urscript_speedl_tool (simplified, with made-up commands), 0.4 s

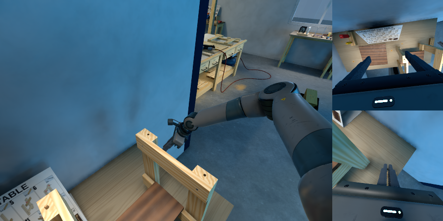R -3 711 584, -49 86 12, 23 -1 97, 6. L -507 199 184, 0 100 0, 66 0 75, 128. Base. Head -18 37. Camera 923, 0 61 79, 100 0 0

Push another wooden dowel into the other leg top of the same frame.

right: speedl(in_tool([0.104, -0.087, -0.239, 0.16, 0.00, -0.26]), a=5)
right: rq_move(255)
left: speedl(in_tool([0.000, 0.000, 0.000, 0.00, 0.00, 0.00]), a=5)
left: rq_move(0)
set_base([0.000, 0.000, 0.000])
set_head([0.00, 0.00])
